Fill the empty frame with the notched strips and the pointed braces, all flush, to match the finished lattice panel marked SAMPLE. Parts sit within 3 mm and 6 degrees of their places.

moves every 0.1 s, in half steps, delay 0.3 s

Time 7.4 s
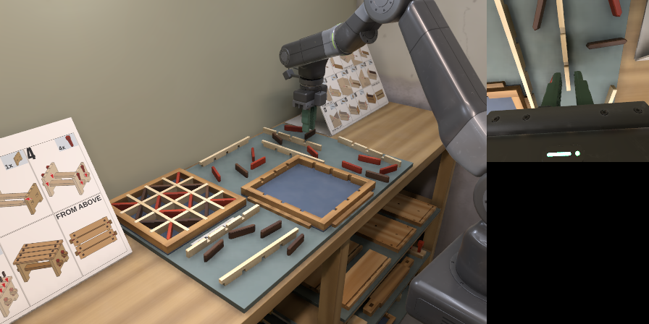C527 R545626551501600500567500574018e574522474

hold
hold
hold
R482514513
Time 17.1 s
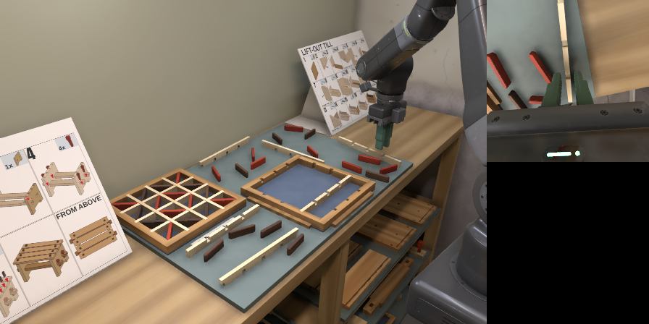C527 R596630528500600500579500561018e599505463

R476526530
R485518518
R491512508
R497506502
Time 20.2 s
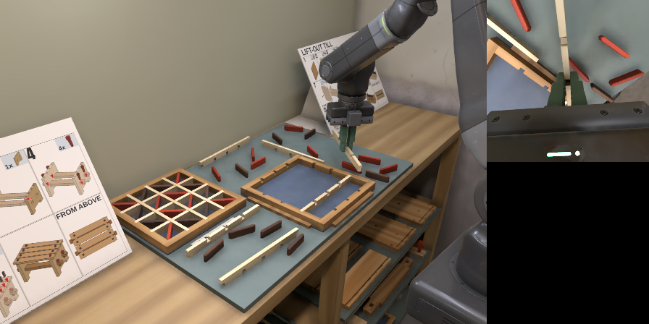C527 R565625512500600501600500507007e587501449

R446498441501538502500
R446502441501540502500
R449506442500540500500
R455512448500540500500
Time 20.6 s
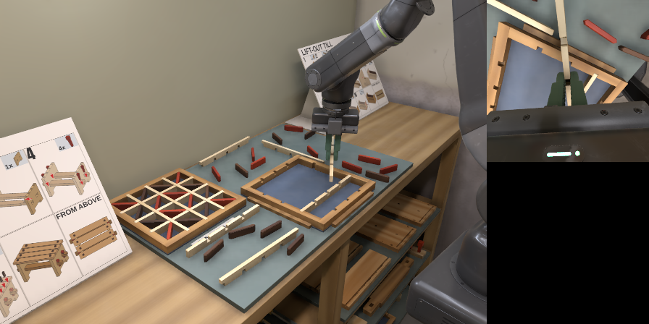C527 R553625499501600502597500478007e583499442

R463516457500540500500
R476520472500534500500
R487520487500528500500
R497512495500516500500
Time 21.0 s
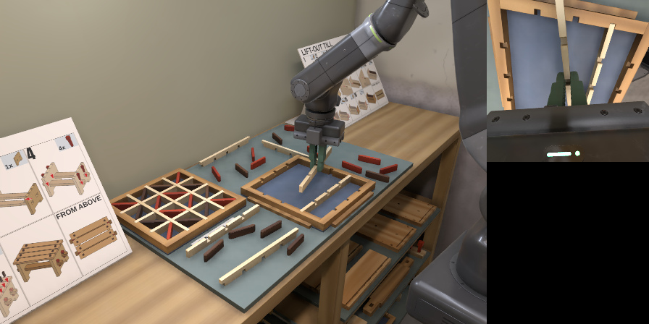C527 R542626487501600503587500450007e578499436

hold
hold
hold
hold
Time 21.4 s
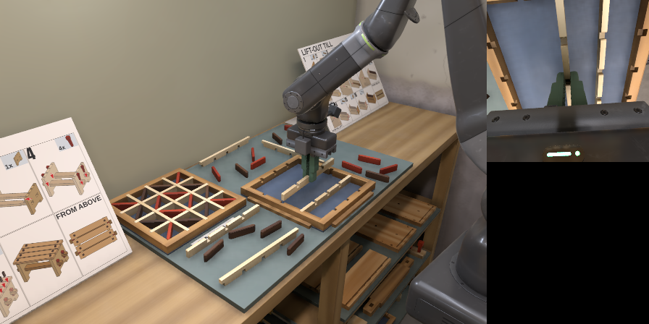C527 R538630483502600502575500434007e574500436

hold
hold
R503500501
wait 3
R501504497
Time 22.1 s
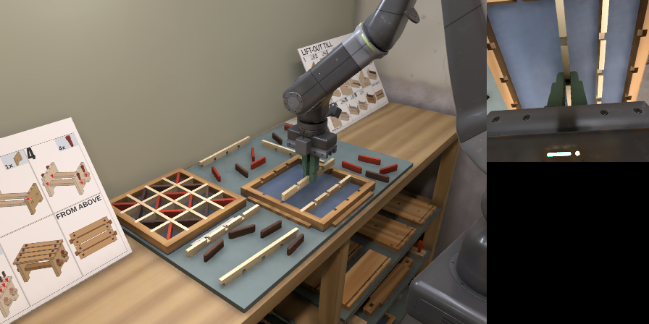C527 R538630483502600502575500434007e574500436

R498512497501502502500
R497514495
R500516496
R502522499497500502500
R502528499494500506500
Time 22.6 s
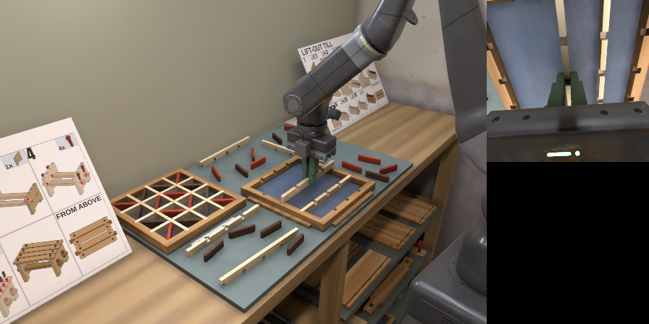C527 R538632483502600503574500433007e573501437

R502518499
R502504499
hold
hold
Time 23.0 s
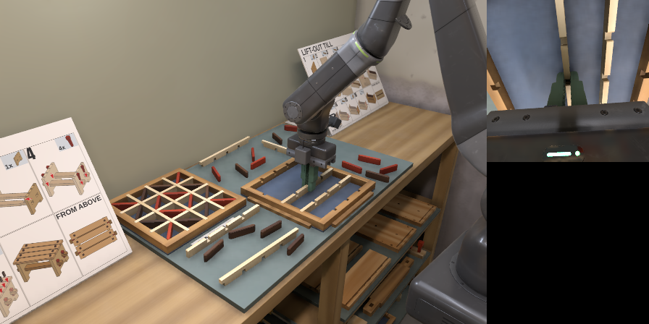C527 R538637483499600500574500433008e571503439

R502498499
hold
hold
hold
R502500499500500500511
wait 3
R502488499
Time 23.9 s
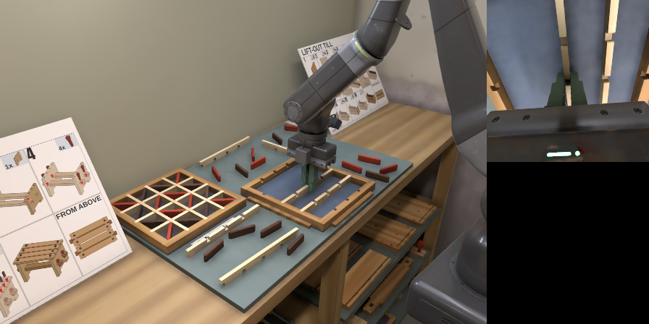C527 R538637483499600500574501433007e571503440

R501462497
R492442491
R473444474
R450460455
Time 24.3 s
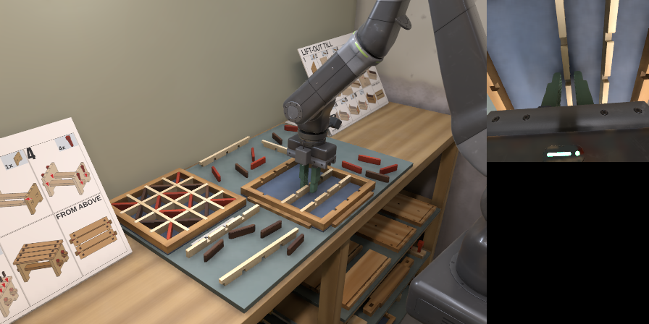C527 R538637483499600500574500433018e571503439

R429478440
R419490430
R415496427
R416498426
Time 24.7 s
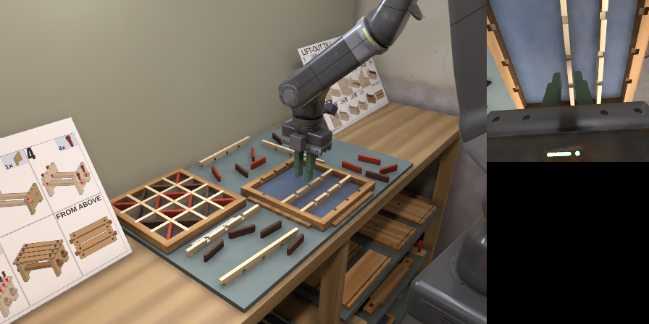C527 R532626478499600500574501433018e575499432

R416500426
R416500426
R417498428
R417498428
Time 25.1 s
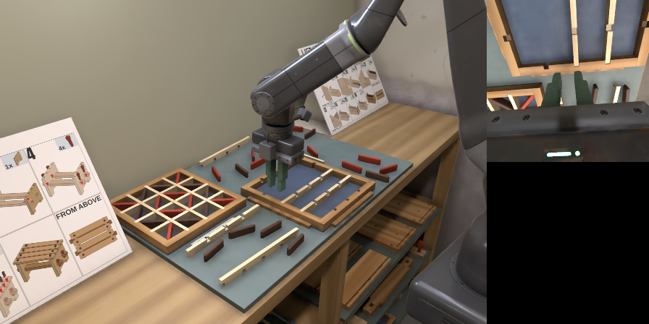C527 R514625463500600500574501433018e568501425

R419500430
R426504435
R439510445
R455514459
